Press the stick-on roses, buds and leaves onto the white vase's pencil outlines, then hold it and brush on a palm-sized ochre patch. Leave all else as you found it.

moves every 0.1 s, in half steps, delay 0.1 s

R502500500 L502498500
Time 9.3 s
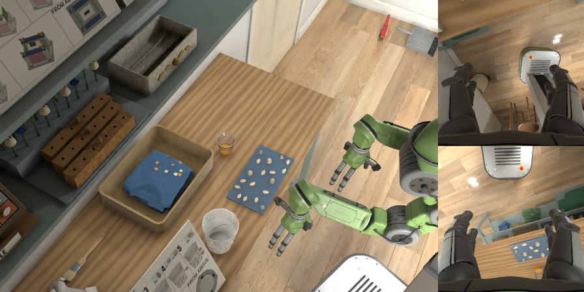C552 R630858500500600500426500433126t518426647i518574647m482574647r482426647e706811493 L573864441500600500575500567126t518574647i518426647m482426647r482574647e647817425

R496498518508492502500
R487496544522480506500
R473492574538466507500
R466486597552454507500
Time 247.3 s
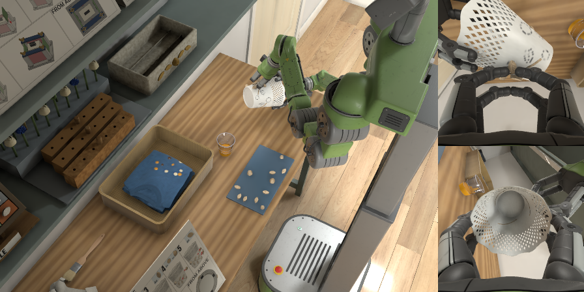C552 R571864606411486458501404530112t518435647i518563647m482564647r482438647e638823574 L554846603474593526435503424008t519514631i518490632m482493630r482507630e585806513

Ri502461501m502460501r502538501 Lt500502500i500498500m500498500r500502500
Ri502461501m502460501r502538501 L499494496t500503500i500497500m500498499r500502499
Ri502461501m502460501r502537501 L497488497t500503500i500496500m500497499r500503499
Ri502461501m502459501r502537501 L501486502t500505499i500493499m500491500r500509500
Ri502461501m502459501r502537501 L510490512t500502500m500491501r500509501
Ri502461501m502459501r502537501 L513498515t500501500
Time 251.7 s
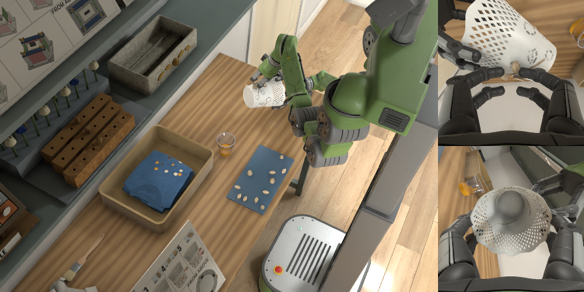C552 R571864607411486458501405530112t518435647i518564647m482564647r482438647e638823575 L555846604474593526435503424020t519518631i518482631m482482630r482517631e585805514

Ri502461501m502459501r502537501
Ri502461501m502460501r502538501
Ri502461501m502459501r502537501 L504498499
Ri502461501m502459501r502537501 Lt500499500
Ri502461501m502459501r502537501
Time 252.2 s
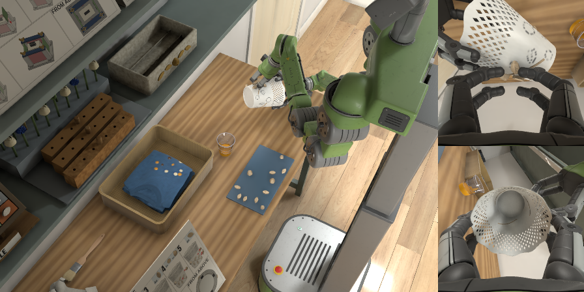C552 R571864607411486458501405530112t518435647i518564647m482564647r482438647e638823575 L555846604474593526435503424020t519518630i518482631m482482630r482517631e585805514

Ri502461501m502459501r502537501
Ri502461501m502460501r502538501
Ri502461501m502460501r502538501
Ri502461501m502459501r502537501 Lt499499500
Ri502461501m502459501r502537501
Ri502461501m502459501r502537501
Ri502461501m502459501r502538501 L502498499501500502500
Ri502461501m502459501r502538501
Ri502461501m502459501r502537501
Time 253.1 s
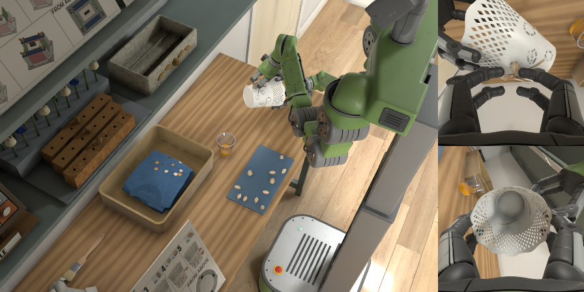C552 R571864607411486458501405530112t518435647i518564647m482564647r482438647e638823575 L555846604474593526435503424020t518518631i518482631m482482630r482517631e585805514

Ri502461501m502459501r502537501 L499500496t500504499i500494500m500494500r500506500
Ri502461501m502459501r502537501 L496500493t500506500
Ri502461501m502459501r502538501 L495496491t500507500
Ri502461501m502459501r502538501 L498486494t500503500
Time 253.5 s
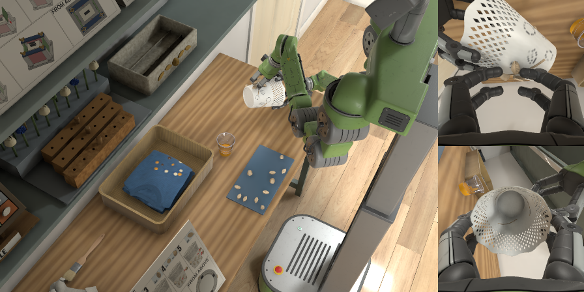C552 R571864606411486458501405530112t518435647i518564647m482564647r482438647e638823574 L555846604474593526435503424028t518521630i518478631m482478630r482521631e585806514

Ri502461501m502459501r502537501 L498474488r500501500
Ri502461501m502459501r502537501 L492462475500498500500
Ri502461501m502459501r502537501 L479468447502496499500
Ri502461501m502459501r502538501 L465486412502492499500
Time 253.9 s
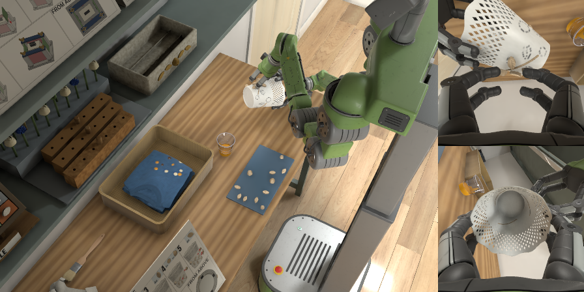C552 R571864607411486458501405530112t518435647i518564647m482564647r482438647e638823574 L554841601474593526435503424033t518525630i518476631m482476630r482523631e585805510

R499496496496498498500i502461501m502459501r502538501 L458510389500492497500
R499496496488498495500i502461501m502459501r502537501 L457530382499490498500
R500498497478496490500i502461501m502459501r502537501 L460548385499490498500
R503500497471496488500i502461501m502459501r502537501 L464562389499490498500
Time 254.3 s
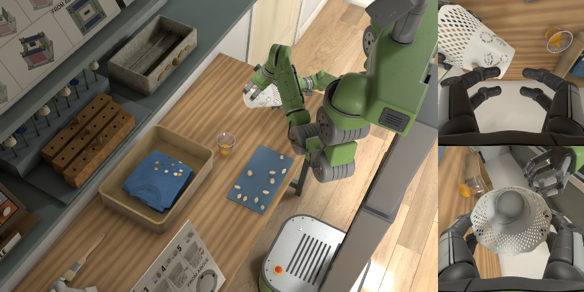C552 R571864606411486457498406535112t518435647i518564647m482564647r482438647e638823575 L545844579473593525440504420033t518525630i518476631m482476630r482524631e585813492

R502498499469494485500i502461501m502459501r502538501 L468568394499490498500
R502498499466494484500i502461501m502459501r502538501 L469572395497488500500
R500498497466494484500i502461501m502459501r502537501 L472574395497488500500
R500498497466496484500i502461501m502459501r502537501 L475574396497488500500
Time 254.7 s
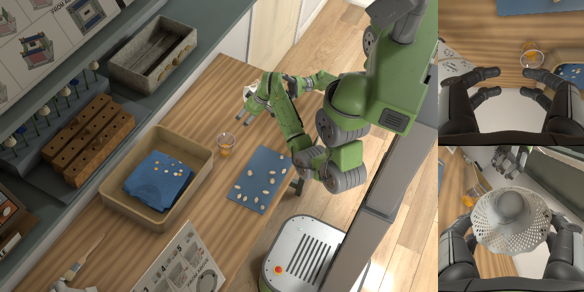C552 R571864607411486457486418555112t518435647i518564647m482564647r482438647e638822576 L538858558473593523446505416033t518525630i518476631m482476630r482524631e590819475

R500496497470496486500i502461501m502459501r502537501 L476576397497486500500
R500496497474496488500i502461501m502459501r502538501 L476576397496486501500
R500498497482498491500i502461501m502459501r502538501 L477576396496486501500
R502498499492498496500i502461501m502459501r502537501 L479574397497486503500
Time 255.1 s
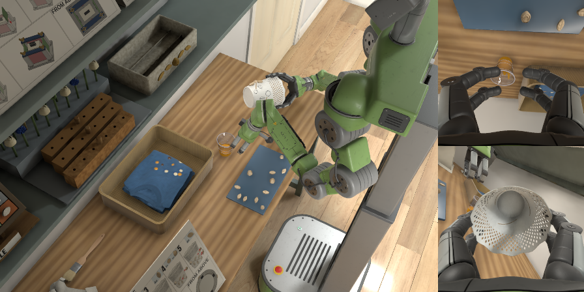C552 R571864606411486457477433570112t518435647i518564647m482564647r482438647e638821577 L533874538471594518454503411033t518525630i518476631m482476630r482524631e597822462

R502498499i502461501m502459501r502537501 L480574402497484503500
Ri502461501m502459501r502537501 L481574406497486503500
Ri502461501m502459501r502537501 L485566426497488503500
Ri502461501m502459501r502537501 L492550457497492503500
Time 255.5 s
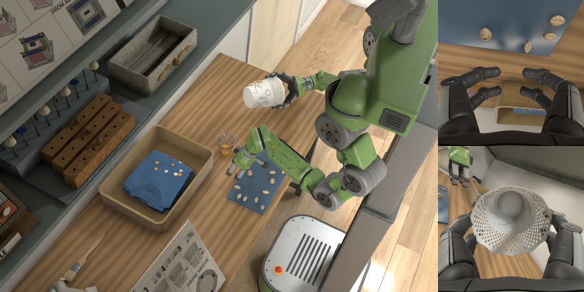C552 R571864606411486457476434571112t518435647i518564647m482564647r482438647e638821577 L529887520469594514462501408033t518525630i518476631m482476630r482524631e603824457

Ri502461501m502459501r502537501 L496532480
Ri502461501m502459501r502537501 L499516493
Ri502461501m502459501r502537501
Ri502461501m502459501r502537501 L502500499
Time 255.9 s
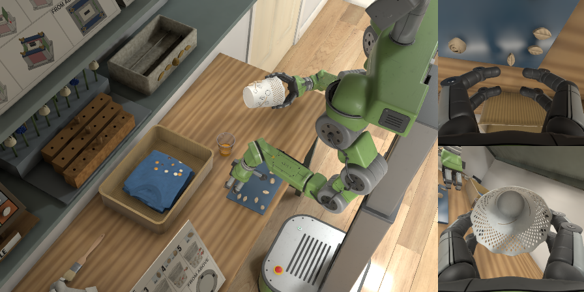C552 R571864606411486457476434571112t518435647i518564647m482564647r482438647e638821577 L528895514468594512465500406033t518525630i518476631m482476630r482524631e605825456

Ri502461501m502459501r502537501
Ri502461501m502459501r502537501
Ri502461501m502459501r502537501
Ri502461501m502459501r502537501 L500504500t500494500i500505500m500505500r500495500
Ri502461501m502459501r502537501 L500514500
Ri502461501m502459501r502537501 L502522499i500505500m500505500r500495500
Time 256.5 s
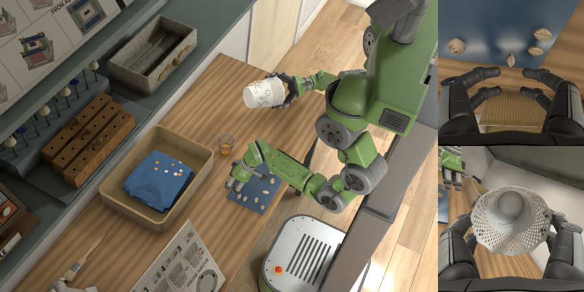C552 R571864606411486457476434571112t518435647i518564647m482564647r482438647e638821577 L528895514468594512465500406031t518523630i518477631m482477630r482523631e605825456

Ri502461501m502459501r502537501 L502522499t500498500i500505500m500505500r500495500
Ri502461501m502459501r502537501 L502516499t500498500i500505500m500505500r500495500
Ri502461501m502459501r502538501 L500508497t500498500i500505500m500505500r500495500
Ri502461501m502459501r502538501 L500502497t500497500i500505500m500505500r500495500
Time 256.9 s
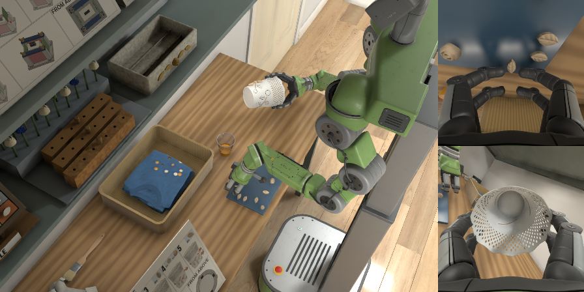C552 R571864606411486457476434571112t518435647i518564647m482564647r482438647e638821577 L528900514468594512465500406018t518518630i518484631m482484630r482516631e605826457

Ri502461501m502459501r502537501 L502500499t500496500i500505500m500505500r500495500
Ri502461501m502459501r502537501 Lt500496500i500505500m500505500r500495500
Ri502461501m502459501r502537501 Lt500496500i500505500m500505500r500495500
Ri502461501m502459501r502537501 Lt500499500i500501500m500505500r500495500
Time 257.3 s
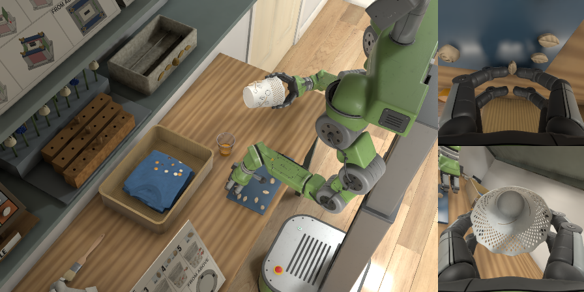C552 R571864606411486457476434571112t518435647i518564647m482564647r482438647e638821577 L528900514468594512465500406009t518514631i518489631m482489631r482511631e605826457

Ri502461501m502459501r502537501 Lt500501500m500505500r500495500
Ri502461501m502459501r502538501 Lt501498499i500504498m500502499r500498499
Ri502461501m502459501r502538501 Lt500496498i500507497m500504497r500496497
Ri502461501m502459501r502537501 L500500497t500496498i500507497
Ri502461501m502459501r502537501 Lt500495498i500508496m500505497r500495497
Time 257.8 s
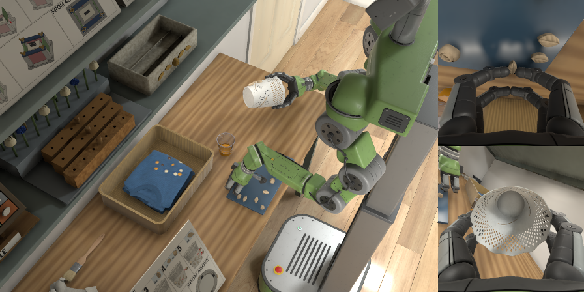C552 R571864606411486457476434571112t518435647i518564647m482564647r482438647e638821577 L528900514468594512465500406008t518513631i518490631m482494630r482506630e605826457

Ri502461501m502459501r502537501 Lt500494497i500509496m500505497r500495497
Ri502461501m502459501r502537501 Li500510495m500506497r500494496
Ri502461501m502459501r502537501 L500498497m500506496r500493496
Ri502461501m502459501r502538501 L500496497t500493496i500512494m500507496r500492496
Ri502461501m502459501r502538501 L500492497i500512493m500508495r500492495
Ri502461501m502459501r502537501 L502486499t500492496i500513492m500509495r500491495
Ri502461501m502459501r502537501 L504472507
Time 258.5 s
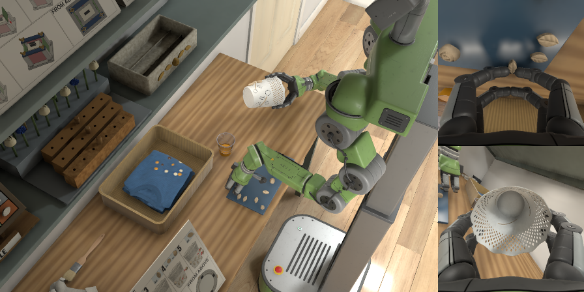C552 R571864606411486457476434571112t518435647i518564647m482564647r482438647e638821577 L528899514468594512465500406007t518513631i518490632m482494630r482506630e605825457

Ri502461501m502459501r502537501 L505448525500504500500t500495497i500509495m500505497r500495497
Ri502461501m502459501r502537501 L509430550502506499500i500508496m500504498r500496498
Ri502461501m502459501r502537501 L511424578500508497500
Ri502461501m502459501r502537501 L514426593500510497500t501494496i500509495m500506497r500494497
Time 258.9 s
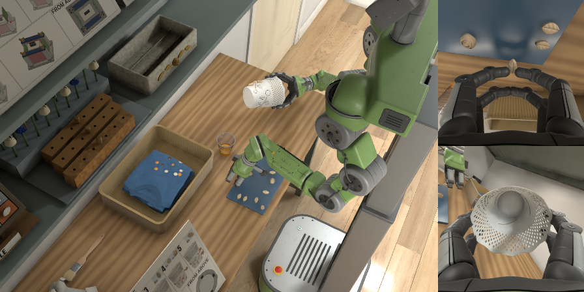C552 R571864606411486457476434571112t518435647i518564647m482564647r482438647e638821577 L529888521469594513463500407007t518513631i518490632m482494630r482506630e601824459

Ri502461501m502459501r502538501 L514426601500510497500t501493496i500511494m500507496r500493496
Ri502461501m502459501r502538501 L517428598500510497500t500492495i500512493m500508495r500492495
Ri502461501m502459501r502537501 L517426598502510499500i500513492m500509495r500491494
Ri502461501m502459501r502537501 L520424595502508499500i500512492m500508495r500492495
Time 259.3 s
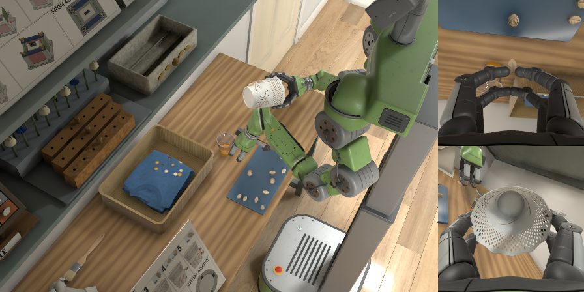C552 R571864606411486457476434571112t518436647i518564647m482564647r482438647e638821577 L531875539470594514457500410007t519513631i518490632m482494630r482506630e594822467

Ri502461501m502459501r502537501 L522422594502508499500t500493496i500511494m500507496r500493496
Ri502461501m502459501r502537501 L524422593502508499500t500495497i500508496m500504498r500496498
Ri502461501m502459501r502537501 L525424594502508499500
Ri502461501m502459501r502538501 L528426595502508499500
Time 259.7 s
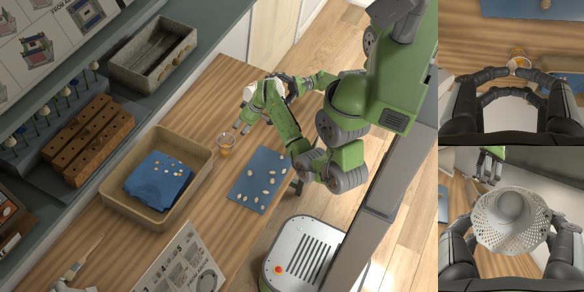C552 R571864606411486457476434571112t518435647i518564647m482564647r482438647e638821577 L536858561472594517451501413007t518513631i518490632m482494630r482506630e586816485

Ri502461501m502459501r502538501 L529428596503510500500
Ri502461501m502459501r502537501 L532432596503510500500
Ri502461501m502459501r502537501 L536440598501510502500
Ri502461501m502459501r502537501 L540456600500510500500
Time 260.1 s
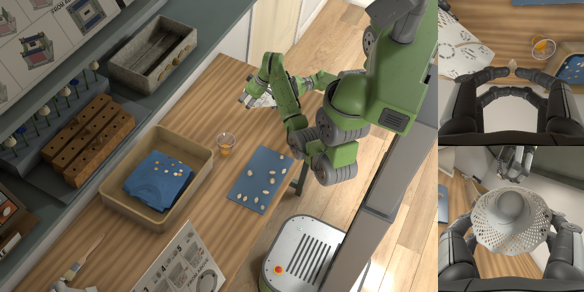C552 R571864607411486457476434571112t518435647i518564647m482564647r482438647e638821577 L541846579473594519447501415007t518513631i518490632m482494630r482506630e583809498

R502498496498500501500i502461501m502459501r502537501 L542476599500512500500i500508495r500495497
Ri502461501m502459501r502537501 L535496578503510500500t501494496i500509494m500506496r500494496
Ri502461501m502459501r502537501 L523514546503506500500t501493496i500511494m500507496r500493496
R500496497i502461501m502459501r502538501 L509520516t500492495i500512493m500508495r500492495
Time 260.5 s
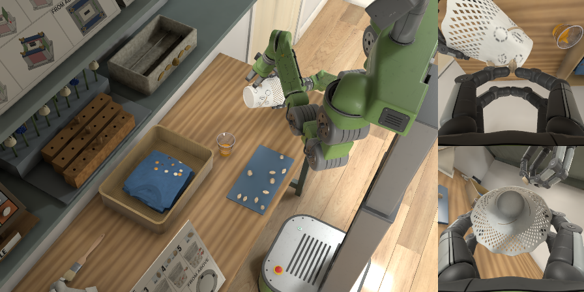C552 R571864607411486457476435572112t518435647i518564647m482564647r482438647e638821577 L550841600474594520440501420007t518513631i518490632m482494630r482506630e583801515

Ri502461501m502459501r502538501 L504514502t500493496i500511494m500507496r500493496
Ri502461501m502459501r502537501 Lt500495497i500508495m500504498r500496498
Ri502461501m502459501r502537501
Ri502461501m502459501r502537501
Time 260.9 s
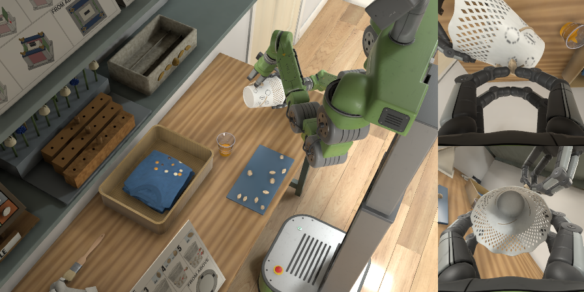C552 R571864606411486457476434572112t518435647i518564647m482564647r482438647e638821577 L551843602474594521440501420007t519513631i518490632m482494630r482506630e583801515

Ri502461501m502459501r502537501
Ri502461501m502459501r502537501
Ri502461501m502459501r502537501 L499504498500504500500
Ri502461501m502459501r502538501 L496512501500510500500
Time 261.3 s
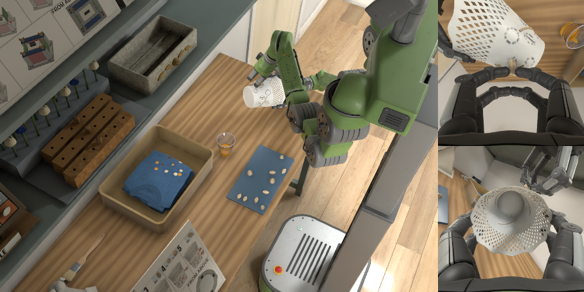C552 R571864607411486457476434572112t518435647i518564647m482564647r482438647e638821577 L551843602474594521440501420007t519513631i518490632m482494630r482506630e583802515

Ri502461501m502459501r502538501 L495516504500510500500
Ri502461501m502459501r502537501 L498512501
Ri502461501m502459501r502537501 L500506500
Ri502461501m502459501r502538501
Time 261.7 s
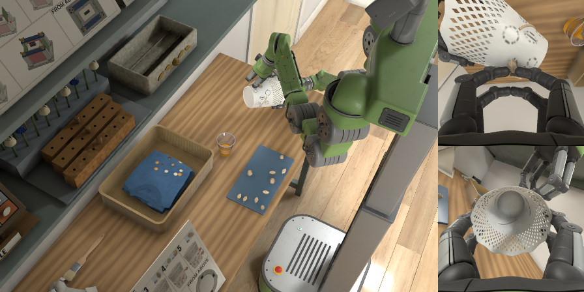C552 R571864606411486457476434572112t518435647i518564647m482564647r482438647e638821577 L550846603475594522436501423007t519513631i518490632m482494630r482506630e583802515

Ri502461501m502459501r502538501 L502500496
Ri502461501m502459501r502538501
Ri502461501m502459501r502538501
Ri502461501m502459501r502538501 Lt500498499i501504498m500502499r500498499
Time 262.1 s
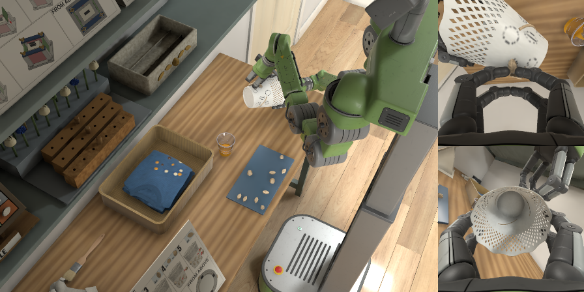C552 R571864606411486457476434571112t518435647i518563647m482564647r482438647e638821577 L550846603475594522436501423007t519513631i518490632m482494630r482506630e583803515

Ri502461501m502459501r502538501 L500498497t500500501i500501500m500501500r500499500
Ri502461501m502459501r502538501 Lt500501500i500499500m500499500r500501500
Ri502461501m502459501r502538501 L499498496t500502500i500498500m500498500r500502500
Ri502461501m502459501r502538501 L500494494t500503500i500497500m500498500r500502500
